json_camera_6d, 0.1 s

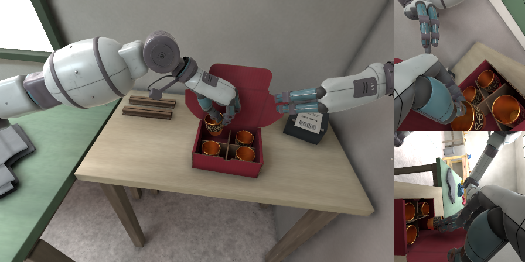R 237 -69 504, -48 -1 88, -87 17 -47, 48, tips 21 24 153, 30 92 154, 6 92 154. L 74 -37 601, 22 55 80, -95 -5 29, 0, tips 21 -51 153, 28 -67 154, 7 -65 154. Base. Camera 522, 3 -71 -70
{"right": {"position": [0.237, -0.069, 0.504], "rotation": [0.146, 0.985, 0.091, -0.865, 0.172, -0.471], "gripper": 0.048, "thumb": [0.021, 0.024, 0.153], "index": [0.030, 0.092, 0.154], "middle": [0.006, 0.092, 0.154]}, "left": {"position": [0.074, -0.037, 0.601], "rotation": [-0.204, 0.832, -0.516, -0.955, -0.052, 0.293], "gripper": 0.000, "thumb": [0.021, -0.051, 0.153], "index": [0.028, -0.067, 0.154], "middle": [0.007, -0.065, 0.154]}, "base": [0.000, 0.000, 0.000]}

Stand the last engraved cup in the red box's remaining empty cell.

{"right": {"position": [0.261, -0.085, 0.531], "rotation": [0.195, 0.964, 0.180, -0.900, 0.248, -0.359], "gripper": 0.049, "thumb": [0.021, 0.023, 0.153], "index": [0.030, 0.092, 0.154], "middle": [0.006, 0.093, 0.154]}, "left": {"position": [0.073, -0.037, 0.601], "rotation": [-0.204, 0.832, -0.516, -0.955, -0.052, 0.293], "gripper": 0.000, "thumb": [0.027, -0.080, 0.141], "index": [0.029, -0.049, 0.146], "middle": [0.007, -0.056, 0.149]}, "base": [0.000, 0.000, 0.000]}
